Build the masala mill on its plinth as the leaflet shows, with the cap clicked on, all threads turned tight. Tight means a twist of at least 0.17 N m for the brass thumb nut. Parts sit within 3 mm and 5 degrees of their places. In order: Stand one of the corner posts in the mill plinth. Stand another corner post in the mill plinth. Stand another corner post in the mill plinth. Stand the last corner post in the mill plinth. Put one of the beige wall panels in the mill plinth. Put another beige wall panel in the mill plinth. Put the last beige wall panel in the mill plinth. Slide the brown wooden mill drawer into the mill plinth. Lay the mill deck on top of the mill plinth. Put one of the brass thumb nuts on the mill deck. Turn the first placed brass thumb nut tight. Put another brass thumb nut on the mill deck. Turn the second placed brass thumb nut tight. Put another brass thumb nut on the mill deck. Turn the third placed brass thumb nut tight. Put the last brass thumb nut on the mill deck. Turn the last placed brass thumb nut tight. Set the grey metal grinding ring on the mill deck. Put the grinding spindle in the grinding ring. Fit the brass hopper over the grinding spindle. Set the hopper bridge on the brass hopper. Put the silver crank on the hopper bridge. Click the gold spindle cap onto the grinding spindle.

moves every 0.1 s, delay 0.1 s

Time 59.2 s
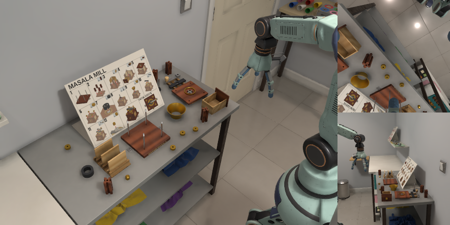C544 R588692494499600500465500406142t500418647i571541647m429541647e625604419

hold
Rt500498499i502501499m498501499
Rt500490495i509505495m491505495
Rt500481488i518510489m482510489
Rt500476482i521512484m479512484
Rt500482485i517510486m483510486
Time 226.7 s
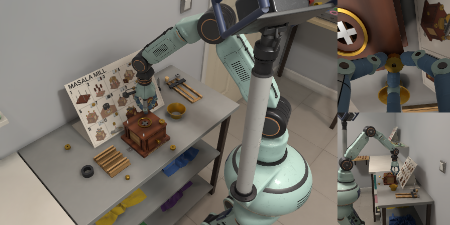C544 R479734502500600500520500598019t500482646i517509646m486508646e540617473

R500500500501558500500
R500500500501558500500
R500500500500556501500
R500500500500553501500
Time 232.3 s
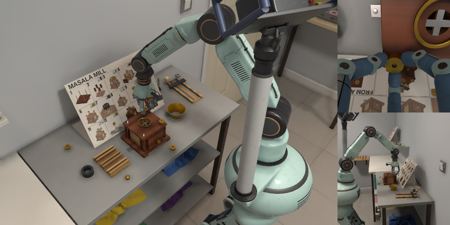C544 R478734502500600500400500494019t500482646i517510646m487509646e539617473

R501500501500557501500
R501500501500558501500
R501500500500557500500
R501500500500557500500
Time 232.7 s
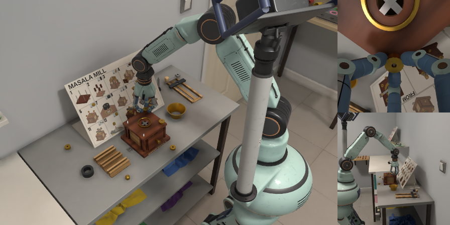C544 R478735502500600500430500572019t500482646i517509646m487509646e540617474

R501500500500557500500
R501500500501558500500
R501500500501558500500
R500500499500558500500
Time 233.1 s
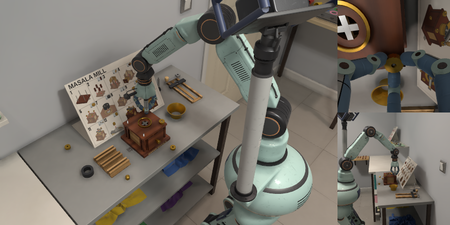C544 R479735502500600500509500600019t500482647i516509646m486508646e540617473

R500500499500558501500i487494494m510491494
R500500500500558500500
R500500499500557500500
R500500499501557500500
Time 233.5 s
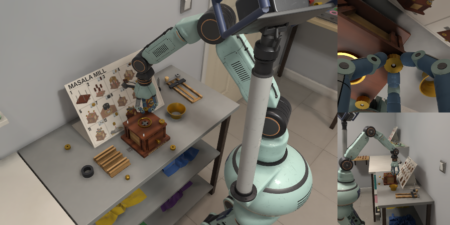C544 R479735501500600500582500557019t500482646i516510646m486508646e540617473

R500500500501553500500
R499500500500548500500t500509496i491494495m508493495
R499500500500538500500t500503499i497498499m503498499
R500500500500526500500t500499500i501500500m499501500
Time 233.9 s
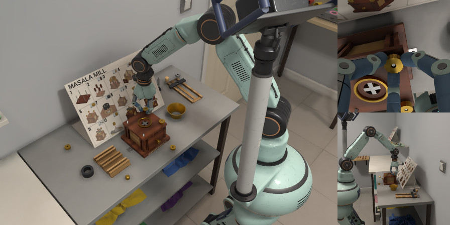C544 R478735501500600500600500490020t500482647i516510646m485508646e540617473

R500500500500505500500t500497500i503502500m498501500
R500500500500484500500t500495500i504502500m496502500
R501500500500467500500i503502500
R501500500500457500500i501501500m497502500
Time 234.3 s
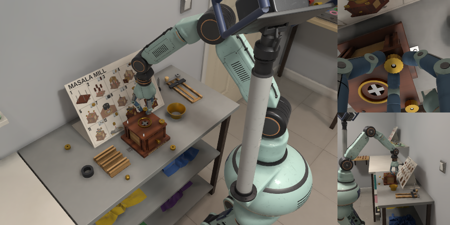C544 R478735501500600500600500507028t500477647i519512646m482510647e540617473

R501500500500449500500i501500500m498501500
R501499501500445500500m498501500
R500499501500443500500
R500500501500443499500
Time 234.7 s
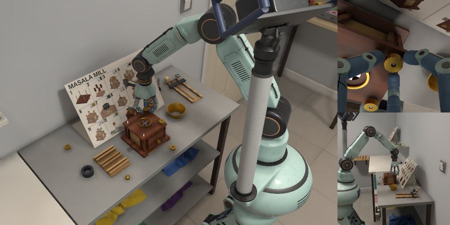C544 R479734502500600500564500577031t500476647i520512646m480512647e540616473

R500500501500443499500
R500500501499442500500
R500500501499442500500
R500500501500442500500
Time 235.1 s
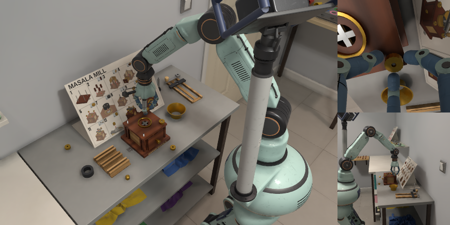C544 R479734502500600500482500598031t500476647i520512646m479512647e540617473

R499500501500443500500
R499500501500443499500
R499500501500442499500
R499500500500442500500
